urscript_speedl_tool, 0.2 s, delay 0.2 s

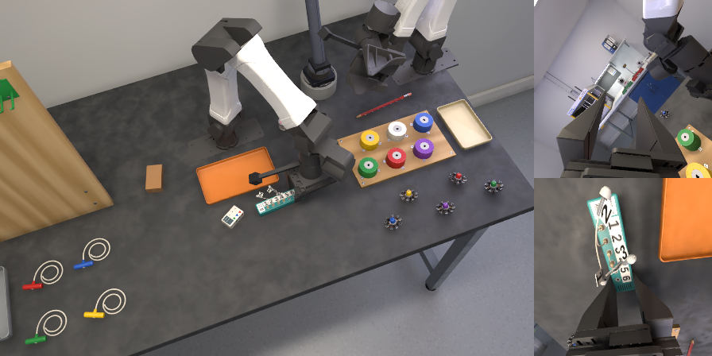R 5 1048 552, 0 100 0, -40 0 92, 29. L 161 813 698, 6 -17 -98, -40 90 -18, 52. Camera 1863, -5 87 50, 100 6 0

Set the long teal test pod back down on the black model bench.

speedl(in_tool([0.000, 0.000, 0.000, 0.00, 0.00, 0.00]), a=5) # right
rq_move(58) # right
speedl(in_tool([0.000, 0.000, 0.000, 0.00, 0.00, 0.00]), a=5) # left
rq_move(78) # left
